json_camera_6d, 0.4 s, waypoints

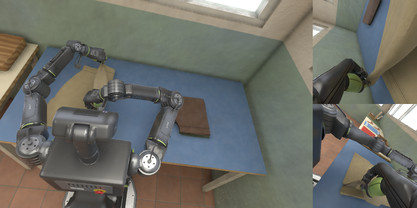R -298 27 887, -18 56 81, -95 -33 1, 0, tips 14 41 124, 19 57 125, 6 55 126, -13 50 121, -28 52 109. L -351 -275 1196, -8 6 100, -99 -8 -7, 0, tips 17 -38 125, 22 -54 127, 3 -50 127, -12 -47 122, -28 -49 109. Base. Camera 983, 18 -56 -81
{"right": {"position": [-0.298, 0.027, 0.887], "rotation": [-0.270, 0.762, -0.588, -0.945, -0.326, 0.012], "gripper": 0.000, "thumb": [0.014, 0.041, 0.124], "index": [0.019, 0.057, 0.125], "middle": [0.006, 0.055, 0.126], "ring": [-0.013, 0.050, 0.121], "little": [-0.028, 0.052, 0.109]}, "left": {"position": [-0.351, -0.275, 1.196], "rotation": [-0.074, 0.995, -0.065, -0.994, -0.079, -0.072], "gripper": 0.000, "thumb": [0.017, -0.038, 0.125], "index": [0.022, -0.054, 0.127], "middle": [0.003, -0.050, 0.127], "ring": [-0.012, -0.047, 0.122], "little": [-0.028, -0.049, 0.109]}, "base": [0.000, 0.000, 0.000]}

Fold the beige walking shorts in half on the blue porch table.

{"right": {"position": [-0.267, 0.032, 0.890], "rotation": [-0.270, 0.762, -0.589, -0.946, -0.324, 0.015], "gripper": 0.000, "thumb": [0.021, 0.079, 0.101], "index": [0.020, 0.036, 0.115], "middle": [0.005, 0.041, 0.119], "ring": [-0.013, 0.049, 0.121], "little": [-0.028, 0.052, 0.109]}, "left": {"position": [-0.321, -0.270, 1.199], "rotation": [-0.074, 0.995, -0.064, -0.994, -0.078, -0.073], "gripper": 0.000, "thumb": [0.021, -0.082, 0.100], "index": [0.018, -0.026, 0.113], "middle": [0.005, -0.036, 0.119], "ring": [-0.012, -0.047, 0.122], "little": [-0.028, -0.050, 0.109]}, "base": [0.000, 0.029, -0.001]}
